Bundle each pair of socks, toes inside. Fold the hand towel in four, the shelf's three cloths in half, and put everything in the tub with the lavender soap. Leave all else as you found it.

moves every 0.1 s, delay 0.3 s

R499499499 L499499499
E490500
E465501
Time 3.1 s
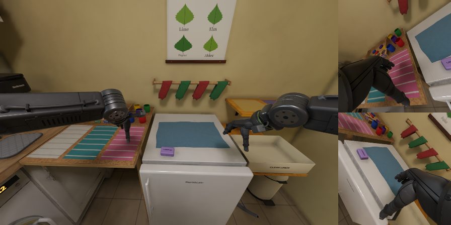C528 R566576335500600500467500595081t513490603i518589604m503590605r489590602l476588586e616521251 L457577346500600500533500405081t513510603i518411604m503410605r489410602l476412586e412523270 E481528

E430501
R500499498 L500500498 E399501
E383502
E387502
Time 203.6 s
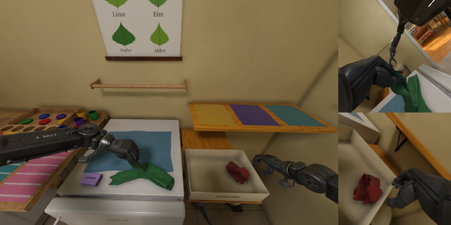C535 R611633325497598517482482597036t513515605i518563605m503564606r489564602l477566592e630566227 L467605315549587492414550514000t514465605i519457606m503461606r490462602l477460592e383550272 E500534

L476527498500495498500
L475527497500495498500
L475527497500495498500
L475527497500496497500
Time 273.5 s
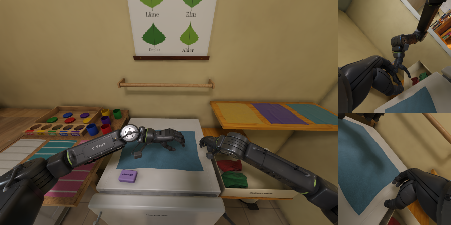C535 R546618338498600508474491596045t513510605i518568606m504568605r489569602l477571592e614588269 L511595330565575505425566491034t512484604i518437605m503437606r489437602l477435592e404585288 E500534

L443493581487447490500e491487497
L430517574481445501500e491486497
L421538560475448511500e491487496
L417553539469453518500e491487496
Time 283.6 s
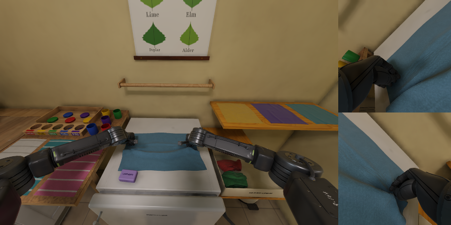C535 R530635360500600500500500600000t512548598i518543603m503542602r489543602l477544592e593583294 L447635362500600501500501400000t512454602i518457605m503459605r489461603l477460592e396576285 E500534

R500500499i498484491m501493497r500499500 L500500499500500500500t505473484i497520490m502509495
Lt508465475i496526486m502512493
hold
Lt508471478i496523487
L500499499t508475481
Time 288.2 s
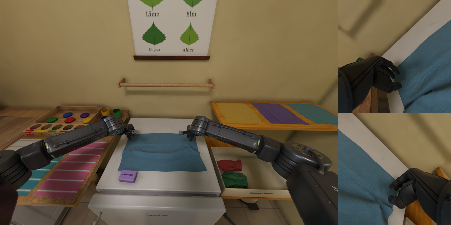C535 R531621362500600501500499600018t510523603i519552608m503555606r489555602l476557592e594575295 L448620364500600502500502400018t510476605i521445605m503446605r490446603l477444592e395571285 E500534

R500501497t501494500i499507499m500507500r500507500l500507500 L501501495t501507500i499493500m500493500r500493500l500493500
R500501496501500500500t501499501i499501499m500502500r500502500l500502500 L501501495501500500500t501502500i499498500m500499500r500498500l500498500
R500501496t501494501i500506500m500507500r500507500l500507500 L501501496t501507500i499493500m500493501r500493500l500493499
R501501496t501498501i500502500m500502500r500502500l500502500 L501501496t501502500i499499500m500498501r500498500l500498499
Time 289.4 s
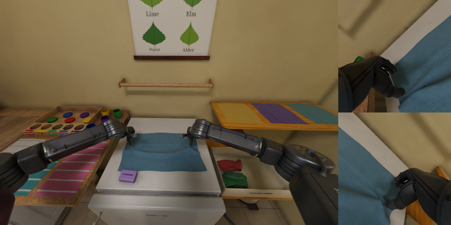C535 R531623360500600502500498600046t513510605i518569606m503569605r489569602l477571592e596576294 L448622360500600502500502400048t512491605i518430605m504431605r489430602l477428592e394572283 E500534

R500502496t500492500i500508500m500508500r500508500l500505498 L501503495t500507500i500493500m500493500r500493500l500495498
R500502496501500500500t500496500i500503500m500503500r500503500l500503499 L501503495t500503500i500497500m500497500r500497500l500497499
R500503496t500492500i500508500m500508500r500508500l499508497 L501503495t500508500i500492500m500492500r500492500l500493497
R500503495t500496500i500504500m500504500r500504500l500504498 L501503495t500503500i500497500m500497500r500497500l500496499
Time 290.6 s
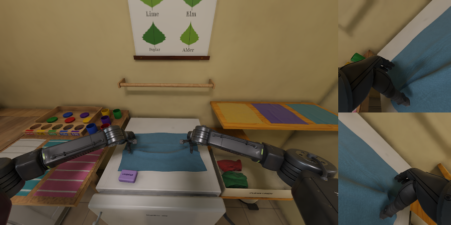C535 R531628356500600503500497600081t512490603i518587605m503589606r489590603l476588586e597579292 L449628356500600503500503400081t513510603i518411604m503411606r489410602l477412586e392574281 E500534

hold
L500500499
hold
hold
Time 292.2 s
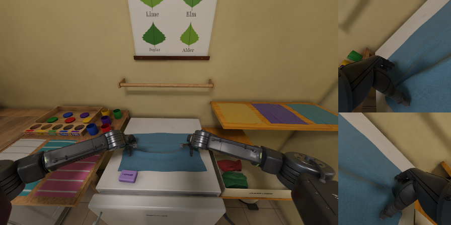C535 R532632355499600503500497600081t512489603i518588605m503589606r489590603l476588586e597582291 L449633355500600503500503400081t513511603i518411604m503411606r489410602l477412586e392576281 E500534

R500507499 L501507499
R500505499 L501505499
hold
L500504499
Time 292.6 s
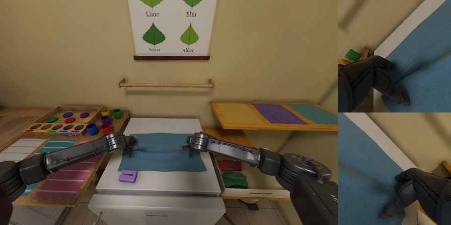C535 R531635355500600504500496600081t512489603i518588605m503589606r489590603l476588586e597583291 L449635355500600503500503400081t512511603i518411604m503411606r489410602l477412586e393577281 E500534

Rt501501501
Lt501499501
R501503499t502502501
Lt502498501m500499500
hold
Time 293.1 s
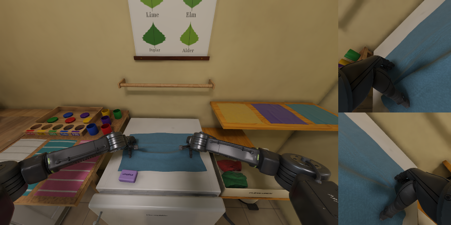C535 R531636356500600503500497600081t512488603i518588605m503589606r489590603l476588586e596583292 L449635356500600503500503400081t512511603i518411604m503411605r489410602l477412586e393577281 E500534

Rt501506502i500498501m500499500r501495500l500497501 Lt501494502i500502500m500501500r500505500l500503502
Rt501519504i499491502m500495500r501493500l500496502 Lt501484504i500507502m500504501r500507500l500504502
Rt501534504i499484503m500491501 Lt501471504i499513503m500508501l500504502
Rt502541503i499481503m500490501l500498501 Lt501464503i499515503m500510501
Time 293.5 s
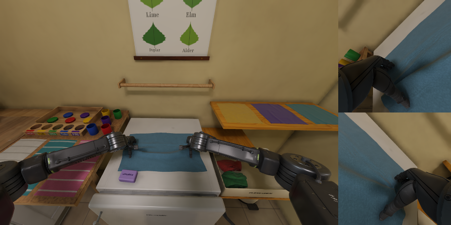C535 R531636356500600503500497600081t512488603i518588605m503589606r489590603l476587586e596583292 L449635356500600503500503400081t512512603i518411604m503410605r489410602l477412586e393577281 E500534

Rt502541499i500483500m500490500r500496500l500496502 Lt502455498i499519502m500513500r500503500l500502501
Rt502524498i500492499m500494499r500496500 Lt503467497i500513501m500508500r500503500l500503502
Rt503523493i500488497m500491499r500495500l500496502 Lt503473493i500511499m500507499r500504500
Rt504528485i500473492m501471496r500491500l501493503 Lt503480489i500519493m500519497r500509500l500507503
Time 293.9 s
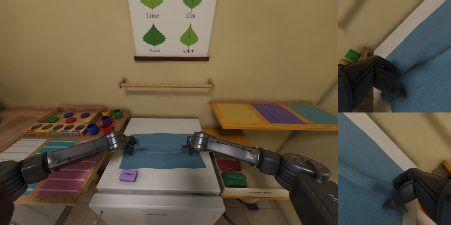C534 R531635356500600503500497600051t511511607i517570608m503580606r490583603l476583588e596583293 L449635356500600503500503400058t511492607i517426608m503419606r489416602l477417588e393577283 E500534

Rt503520490i500477494m500477498 Lt501491493i500513495m500516497
Rt500494501i500497500m500493500r500497500l500497501 Lt499511502i501502498m500504499r500503500l500503501
Rt498469506i500519502m500518502r500504500l500503499 Lt498535508i501481502m500487502r500496500l500498499
Rt498459505i500527501m500521502r500507500l500505498 Lt498541507i501476502m500482502r500494500l500496498
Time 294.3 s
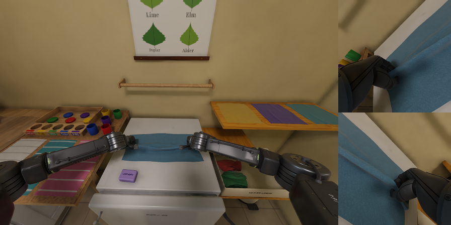C535 R531635356500600504500496600002t514542599i517553605m504560605r490575603l477577591e596583292 L449635356500600504500504400006t514458598i517443605m503435605r489424602l477422591e393577281 E500534

Ri500529499m500520500 Lt499536503i501475501m500483501r500496500
Rt500472499i500518497l500503499 Lt500532499m500492500
Rt501477498i500504499m500505499 L500507499500500500500t501526497i500496500m500498500l500499500
Rt501481497 Lt502519496i500501500m500501500
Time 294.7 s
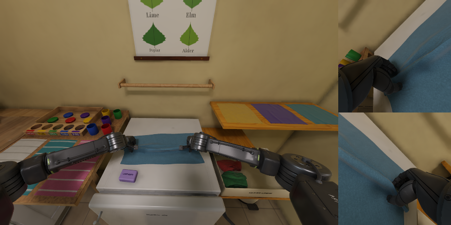C534 R531635356500600505500495600041t512518605i517572607m503572606r490578603l477577591e597583292 L449635356500600504500504400043t512482605i518427606m503425606r489421602l477421590e393578282 E500534

Rt502487498i500497501 L500505498i500503500
Lt502489502i500504501m500502500r500504500l500504501
Rt502499500 Lt501468503i499511501m500507500
Rt501511503i500496501m500498501r500497500l500497501 Lt502454499i499518500m500511500l500503501
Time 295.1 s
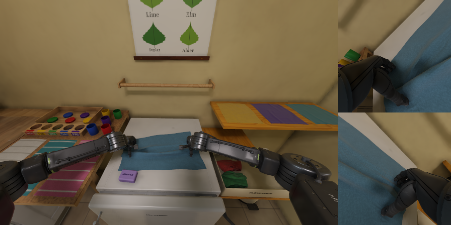C535 R531635356500600503500497600076t512491602i517580605m503579605r490580603l477580590e596583292 L449635356500600503500503400079t512512602i518420605m503420605r489421602l477420590e393577281 E500534

Rt501523503i500492500m500495500r500494500l500496502
Rt501532502i500487500m500493500 Lt502473496m500506500r500505500l500504501
Rt502543497i500483499m500490499l500498501 Lt501492497i500502499
Rt503543492i500482498m500489499r500495500l500496500 Lt499510502i500495500m500499500r500502500l500501500
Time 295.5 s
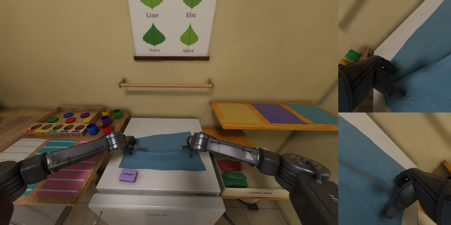C534 R531636356500600504500496600075t513491603i517577606m503579605r490578603l477578591e596583292 L449635356500600503500503400042t512485605i517434606m503428605r489425602l477423591e393577282 E500534

Rt503529492i500486497m500488498r500491500l500492500 Lt499524503i500489500m500494500r500496500l500497500
Rt501509497i500489498m500487499r500486500l500487500 Lt499527503i501486501m500492501r500495500l501498500
Rt498475505i500511501m500501501r499497500l500498500 Lt499528502i501487500
Rt498468506i500523502m500512502r500507499l500507500 Lt500527500i500494500m500497500l500498499
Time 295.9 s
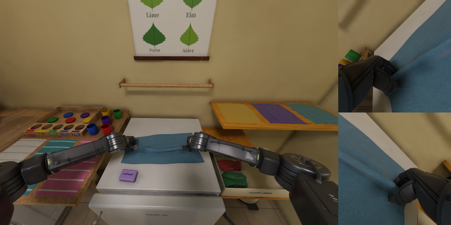C534 R531636356500600504500496600017t514534601i517558604m503567604r490572603l477573592e596583292 L449635356500600505500505400025t513472602i517437605m503431605r489428602l477426591e393578281 E500534

Rt498469504i501532501m500521502r500513500l500511499 Lt500524498i500499499
Rt499474501i501524498r500510500 Lt501518498i500501500
Rt500477500i500505500m500506500 Lt502511498l500499500
R500500500t500479499i500495501m500499500 L500500500500500500500t502505499
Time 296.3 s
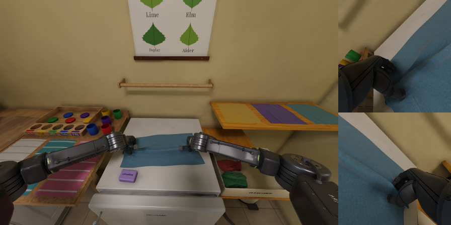C534 R531635356500600505500495600035t513521603i517569605m503568605r490569602l477571592e596583292 L449635356500600504500504400060t512496605i518423606m503424606r489424602l477424591e393577282 E500534

Rt501484499i500492502 Lt502500500
Lt502497501
Rt501498500i500498500 Lt501494501
Rt501502500 Lt500493501
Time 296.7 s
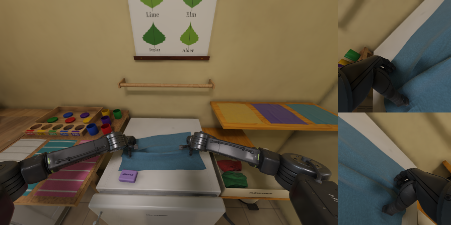C535 R531635356500600503500497600070t512496604i518579605m503578606r490576603l477575591e596583292 L449635356500600503500503400073t512509603i518424606m503424605r489424602l477422591e393577281 E500534

Rt500505501 Lt500490502i500503500m500502500r500502500l500502501
Rt500506501 Lt500475501i500512500m500507500r500506500l500506501
Rt500507501 Lt501461497i499519499m500511499r500506500l500506501
Rt500507501 Lt500498500i500500499m500501500r500499500l500499500
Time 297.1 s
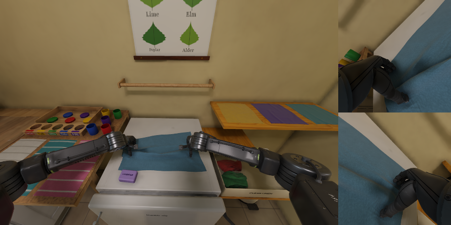C535 R531635356500600504500496600071t513492603i518576606m503577606r490576603l477575591e596583291 L449635356500600503500503400067t514504604i518424606m503424605r489424602l477422591e393577281 E500534

Rt500507500 Lt500512499i500489500m500494500r500495500
Rt500506500 Lt499525499
Rt500505500 Lt499520498i500493500l500498499
Rt500504500 Lt500513498
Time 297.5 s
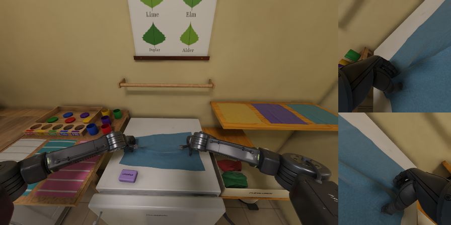C535 R531635356500600504500496600065t513499604i518576606m503577606r490576603l477575591e596583291 L449635356500600503500503400036t513481605i517434605m503430605r489427602l477425592e393577281 E500534

Lt500508499
Lt500503500
Lt500500501
Rt499501501 Lt500497501
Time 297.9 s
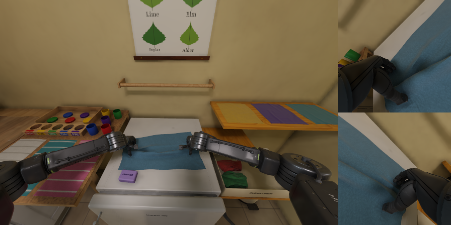C535 R531635356500600504500496600061t513503604i518576606m503577606r490576603l477575591e596583291 L449635356500600503500503400068t512504603i517424605m503424605r489424602l477425592e393577281 E500534

Rt499503501i500499500m500498500r500499500l500499501 L500499498i500498500m500498500r500498500l499496499
R501498500 L500497497502500500500t500497500
R501497500500500501500t500502500i500498500m500497500r500498500l500501500 L500495495503500500500t500499500i500496500m500495500r500495500l499494498
R501497501499500501500t500506500i500498500m500499499r500496500l500498500 L500495494504500500500
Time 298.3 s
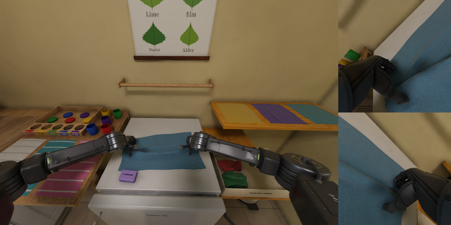C535 R531635356500600504500496600060t513504604i518576606m503577606r490576603l477575591e596583291 L449635356500600503500503400069t512505604i517424605m503424605r489424602l477425592e393577281 E500534

R501497501t500498500i500501500r500499500 L500496494t500501501i500496500m500496500r500496500l500496498
R501498502t500504500i500497500m500498500r500497500l500497500 L500497494502500500500t500502501i500496500m500496500r500496500l500496498
R500498502t501511499i500493500m500495500r500495500l500496500 L500498494502500500500
R500499502t500499500i500498500m500498501r500500499l500502500 L501499494t500503500i500496500m500496500r500496500l500495498
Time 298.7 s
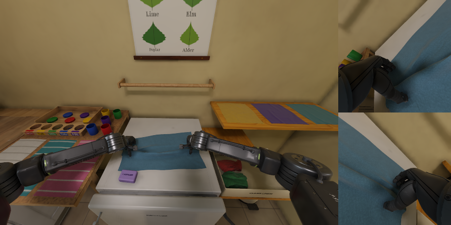C535 R531634356500600503500497600054t512508605i518574606m503574605r490573603l477573592e597583291 L449634354500600506500506400072t512504604i518419605m503419605r489418602l476419589e392577279 E500534

R500499502t500497500r500501500l500499500 L501500494t500503499m500496500r500496500l500496498
R501500502i500502500m500501500l500503500 L500500494t500504499i500496499m500496500r500496500l500496498
Rl500501500 L500500494m500496500r500497500l500497498
R500501500 L500501495t500502499i500498499r500498500
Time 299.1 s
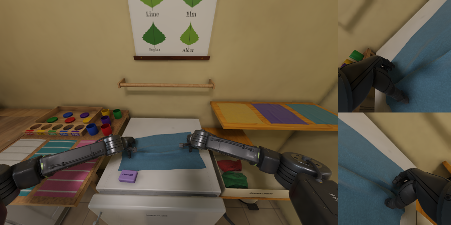C535 R531634357500600503500497600047t513511605i518571606m503571606r490571602l477573592e596582292 L449633353500600508500508400079t512507604i518414605m503415605r489414602l477416588e391577278 E500534

R500502499 L500502497
R500504499 L500504498
R500504499 L500504499
L501503499
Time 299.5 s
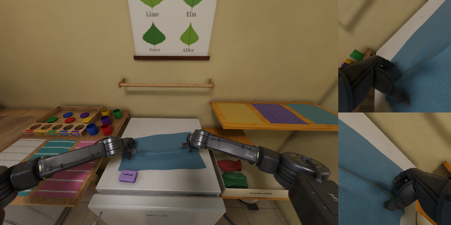C535 R532634358500600503500497600052t512507605i518572606m503572605r490572603l477574592e596582292 L449634351500600508500508400081t512510603i518413605m503411605r489411602l477414587e390577277 E500534

hold
hold
Rt501499500 Lt501501500
R501502500500500500500
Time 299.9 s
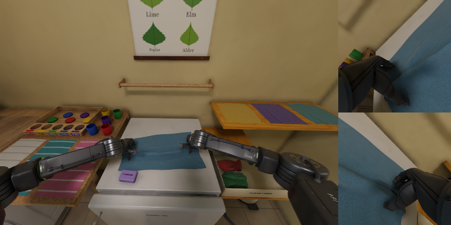C535 R531635358500600503500497600052t512508605i518572606m503572605r490572603l477574592e596583292 L449635351500600508500508400081t512510603i518414605m503411605r489410602l477415587e390578277 E500534

Lt502500500
Lt502500500
hold
Lt502499500l499498499
hold
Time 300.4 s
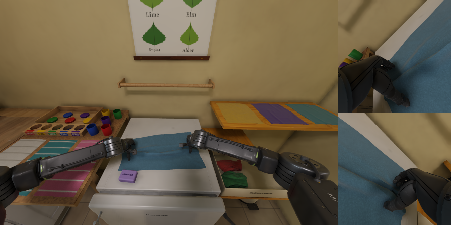C535 R532635358500600502500498600052t513507605i518572606m503572605r490572603l477574592e596583292 L449635351500600508500508400081t512511603i518414605m503411605r489410602l477414587e391578278 E500534

Lt502498500
hold
Rt500499499 Lt502497501
Lt502496501
R500501499
hold
hold
R500501499t500499501
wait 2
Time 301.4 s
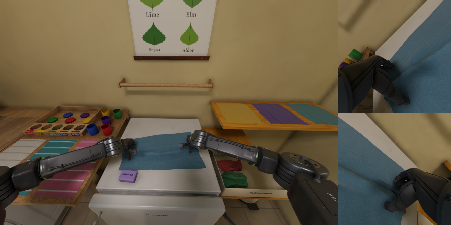C535 R532635358500600502500498600053t512507604i518572606m503572605r490572603l477574592e596583292 L449635351500600507500507400081t514509603i518414605m503411605r489410602l476412586e390578278 E500534

hold
Rt501499500
hold
Lt500498500
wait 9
Rt501499501
hold
Lt500498500
Rt501499500
Rt501504500i500497500m500498500r500495500l500496500 Lt499499500
Rt501515498i499492499m500495499r500494500l500494500
Rt502526496i499487499m500492499
Rt501521496i500489499m500493499r500495500l500495500
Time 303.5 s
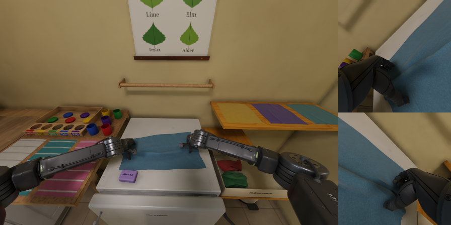C535 R532635358500600502500498600052t512507605i518572606m503572605r490572603l477574592e596583292 L449635351500600508500508400081t513507602i518413605m503411605r489410602l476412586e391578278 E500534

Rt499491501i500504501m500502501r500502500l500502500
Rt499477502i501512501m500507501r500506500l501504500
Rt499480502i500515500m500508501
Rt500485500i500508499l500503500
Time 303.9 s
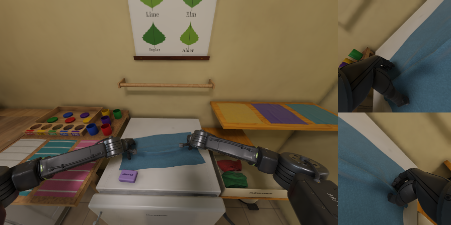C535 R531635358499600502500498600024t513526602i517560605m503565604r490566603l477567592e596583292 L449635351500600507500507400081t513508602i518413605m503411605r489410602l476412586e390578278 E500534

Rt500490500i500501500m500501500l500503500
hold
Rt500495500
Ri500499500
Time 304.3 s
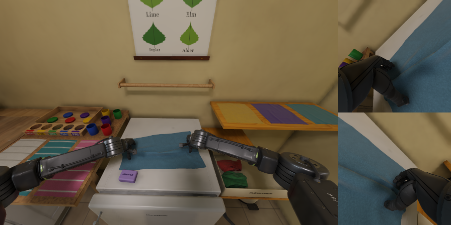C535 R532635358499600502500498600053t512508604i518574605m503572605r490572603l477573592e596583292 L449635351500600508500508400081t513508602i518412605m503411605r489410602l476412586e391578278 E500534

Rt501499500
Rt501500500 Lt499496501i500501500m500503500r500503500l500502501
Rt501501500 Lm500502500r500502500l500501501
Rt501502500
hold
Rt501503500
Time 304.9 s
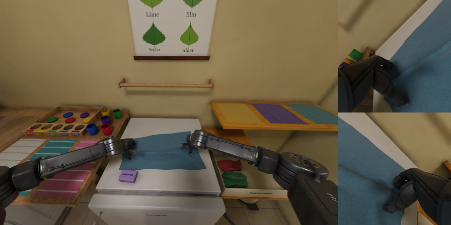C535 R532635358499600502500498600057t512503604i518572605m503572605r490572603l477574592e596583292 L449635351500600508500508400081t513508603i518413605m503411605r489411602l476413586e391578278 E500534

Rt501504500 Li500496499
Lt499497501
Rt501504501
Rt501504501
Rt501505501
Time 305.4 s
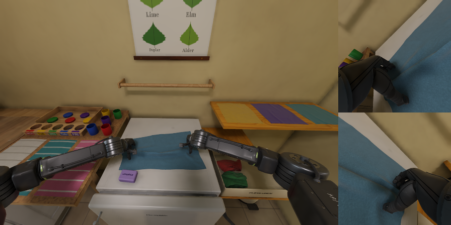C535 R531635358499600502500498600055t512504604i518572605m503572605r490572603l477574592e596583292 L449635351500600508500508400080t513507603i517415606m503412605r489413602l476414587e390578278 E500534

Rt501505500
hold
Rt501505500
hold
hold
